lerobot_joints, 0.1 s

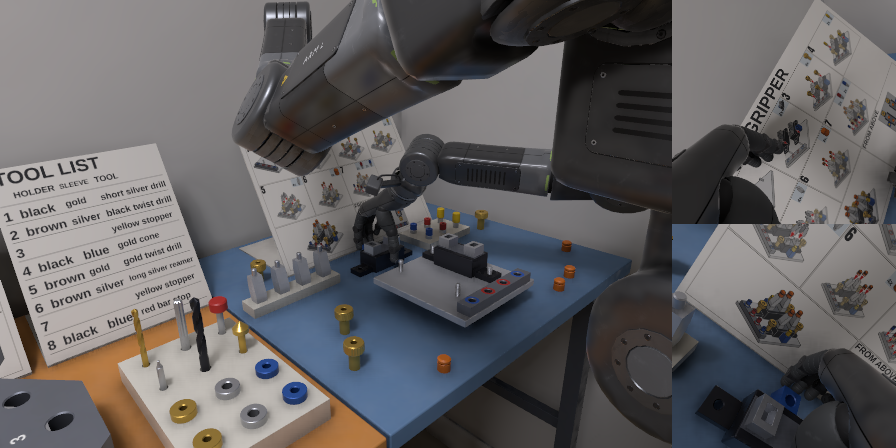R joints 39 3 -44 65 10 -60 30, 573 -15 29, 0 -1 -100, 98 21 0, 78, tips 15 1 125, 21 93 126, 4 93 125, -13 94 122, -27 92 108. L joints 63 8 -35 60 36 -76 2, 660 83 252, 0 0 -100, -91 42 0, 96, tips 15 12 123, 21 -106 124, 4 -106 125, -13 -107 122, -28 -104 102. Torso joints 395. Base. Camera -187 456 425, 84 -42 -36, -46 -88 -4
{"right_j1.pos": 38.6, "right_j2.pos": 3.2, "right_j3.pos": -44.4, "right_j4.pos": 65.0, "right_j5.pos": 10.2, "right_j6.pos": -59.9, "right_j7.pos": 29.9, "right_grip.pos": 81, "right_thumb_x.pos": 15.1, "right_thumb_y.pos": 0.5, "right_thumb_z.pos": 124.5, "right_index_x.pos": 20.8, "right_index_y.pos": 92.9, "right_index_z.pos": 125.6, "right_middle_x.pos": 4.1, "right_middle_y.pos": 93.3, "right_middle_z.pos": 125.4, "right_ring_x.pos": -12.5, "right_ring_y.pos": 93.9, "right_ring_z.pos": 121.7, "right_little_x.pos": -27.3, "right_little_y.pos": 92.4, "right_little_z.pos": 108.0, "left_j1.pos": 63.5, "left_j2.pos": 8.2, "left_j3.pos": -34.5, "left_j4.pos": 60.2, "left_j5.pos": 36.1, "left_j6.pos": -75.9, "left_j7.pos": 1.6, "left_grip.pos": 100, "left_thumb_x.pos": 15.1, "left_thumb_y.pos": 12.0, "left_thumb_z.pos": 123.1, "left_index_x.pos": 21.1, "left_index_y.pos": -105.7, "left_index_z.pos": 124.2, "left_middle_x.pos": 4.0, "left_middle_y.pos": -106.3, "left_middle_z.pos": 125.3, "left_ring_x.pos": -12.5, "left_ring_y.pos": -106.9, "left_ring_z.pos": 121.6, "left_little_x.pos": -28.1, "left_little_y.pos": -104.4, "left_little_z.pos": 102.2, "t1.pos": 395.2, "forward.pos": 0.0, "left.pos": 0.0, "turn_left.pos": 0.0}

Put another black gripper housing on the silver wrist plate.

{"right_j1.pos": 38.6, "right_j2.pos": 3.2, "right_j3.pos": -44.4, "right_j4.pos": 65.0, "right_j5.pos": 10.2, "right_j6.pos": -59.9, "right_j7.pos": 29.9, "right_grip.pos": 54, "right_thumb_x.pos": 15.0, "right_thumb_y.pos": 12.1, "right_thumb_z.pos": 124.5, "right_index_x.pos": 20.8, "right_index_y.pos": 81.8, "right_index_z.pos": 125.6, "right_middle_x.pos": 4.1, "right_middle_y.pos": 81.1, "right_middle_z.pos": 125.4, "right_ring_x.pos": -12.6, "right_ring_y.pos": 81.7, "right_ring_z.pos": 121.7, "right_little_x.pos": -27.3, "right_little_y.pos": 83.5, "right_little_z.pos": 109.0, "left_j1.pos": 63.5, "left_j2.pos": 8.2, "left_j3.pos": -34.5, "left_j4.pos": 60.2, "left_j5.pos": 36.1, "left_j6.pos": -75.9, "left_j7.pos": 1.6, "left_grip.pos": 100, "left_thumb_x.pos": 15.0, "left_thumb_y.pos": 11.9, "left_thumb_z.pos": 123.1, "left_index_x.pos": 21.1, "left_index_y.pos": -105.6, "left_index_z.pos": 124.2, "left_middle_x.pos": 4.0, "left_middle_y.pos": -106.2, "left_middle_z.pos": 125.3, "left_ring_x.pos": -12.6, "left_ring_y.pos": -106.9, "left_ring_z.pos": 121.5, "left_little_x.pos": -28.1, "left_little_y.pos": -104.4, "left_little_z.pos": 102.2, "t1.pos": 395.2, "forward.pos": 0.0, "left.pos": 0.1, "turn_left.pos": 0.0}
